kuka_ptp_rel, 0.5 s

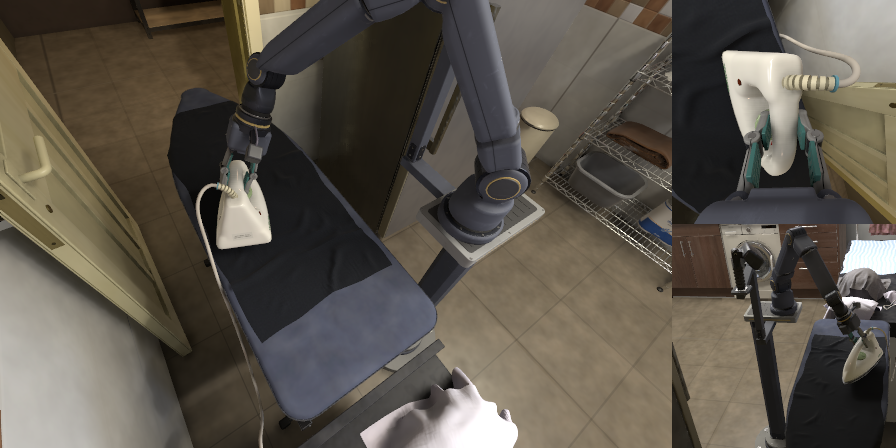R joints 47 31 -1 99 37 41 -146, 501 -305 1017, 44 8 -89, 86 -33 39, 31. Camera 603 155 1490, -38 -46 -80, -83 55 8

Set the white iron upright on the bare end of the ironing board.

PTP_REL {A1 -19.56, A2 -13.27, A3 -6.71, A4 19.85, A5 -6.14, A6 -16.07, A7 33.05}
GRIP(0.0)
